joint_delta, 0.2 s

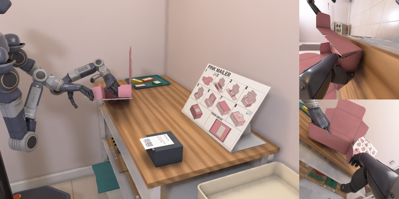R joints -44 10 -9 130 -48 -98 28, 390 -59 945, 37 -13 -92, 93 -3 38, 73, tips 15 3 124, 21 90 125, 4 90 126, -13 91 122, -27 93 108. L joints 25 47 -25 65 69 -84 -118, 629 155 880, 63 -22 -74, 31 95 -2, 2, tips 20 -40 124, 21 -60 125, 1 -54 120, -12 -49 114, -20 -42 99. Torso joints 530. Base. Camera 300 -1234 1419, 33 86 -38, 93 -36 0

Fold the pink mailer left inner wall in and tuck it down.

R480471487462443492630501t500500500i500499500m500500500r500500500l500500500 L499495500500496507504498t502468483i499509497m503511494r502510493l500502499 B500500500
